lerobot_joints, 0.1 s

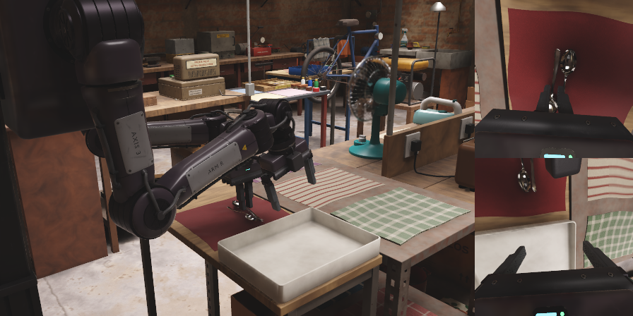R joints 2 2 -7 108 -7 -92 -76, 510 -179 121, 31 0 -95, 95 0 31, 110. L joints 21 -8 -16 69 -45 -88 -28, 508 11 26, 3 -6 -100, -100 1 -3, 13. Torso joints 867. Base. Camera -176 -902 526, 56 77 -30, 80 -59 -3
{"right_j1.pos": 2.2, "right_j2.pos": 1.8, "right_j3.pos": -6.9, "right_j4.pos": 107.9, "right_j5.pos": -6.9, "right_j6.pos": -92.0, "right_j7.pos": -75.8, "right_grip.pos": 100, "left_j1.pos": 20.8, "left_j2.pos": -7.9, "left_j3.pos": -16.3, "left_j4.pos": 69.2, "left_j5.pos": -45.0, "left_j6.pos": -88.3, "left_j7.pos": -27.5, "left_grip.pos": 12, "t1.pos": 866.8, "forward.pos": 0.0, "left.pos": 0.0, "turn_left.pos": 0.0}

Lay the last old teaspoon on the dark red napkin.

{"right_j1.pos": 2.2, "right_j2.pos": 1.8, "right_j3.pos": -6.9, "right_j4.pos": 108.0, "right_j5.pos": -6.9, "right_j6.pos": -92.0, "right_j7.pos": -75.8, "right_grip.pos": 100, "left_j1.pos": 20.0, "left_j2.pos": -7.6, "left_j3.pos": -16.7, "left_j4.pos": 71.3, "left_j5.pos": -45.2, "left_j6.pos": -88.5, "left_j7.pos": -27.1, "left_grip.pos": 12, "t1.pos": 866.8, "forward.pos": 0.0, "left.pos": 0.2, "turn_left.pos": 0.0}
